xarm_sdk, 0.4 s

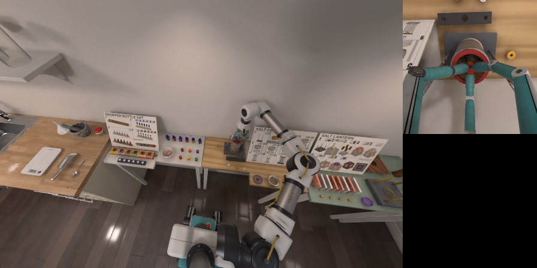R 645 -175 1039, 0 0 -100, 50 87 0, 7, tips 0 -9 198, 10 6 199, -8 5 199. Base. Camera 77 4 1876, 56 9 -82, 16 -99 0
arm.set_servo_cartesian([644.9, -175.1, 1038.7, -179.8, -0.2, 150.2])
arm.set_gripper_position(34)
arm.move_thumb(0.0, -9.2, 198.4)
arm.move_index(9.5, 5.7, 198.8)
arm.move_middle(-8.1, 4.9, 199.1)
base.move(0.0, 0.0, 0.0)

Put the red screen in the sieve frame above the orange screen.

arm.set_servo_cartesian([646.1, -175.6, 1035.2, -180.1, 0.2, 150.2])
arm.set_gripper_position(0)
arm.move_thumb(0.0, 1.2, 194.6)
arm.move_index(-4.6, -3.0, 192.6)
arm.move_middle(6.6, -3.5, 192.7)
base.move(0.1, 0.0, 0.0)
